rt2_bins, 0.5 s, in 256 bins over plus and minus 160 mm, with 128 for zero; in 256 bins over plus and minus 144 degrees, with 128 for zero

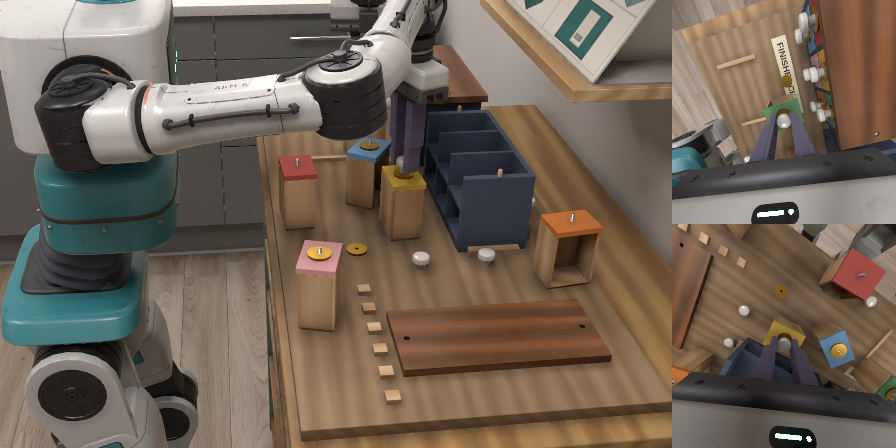R 485 -38 144, 1 0 -100, -37 93 0, 24. L 470 245 143, 0 0 -100, 99 -14 0, 24. Base. Camera 209 -1181 724, 13 85 -51, 99 -14 2

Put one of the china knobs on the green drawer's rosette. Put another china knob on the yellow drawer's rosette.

0 128 128 128 128 128 100 255 128 127 128 128 128 99 254 128 128 128
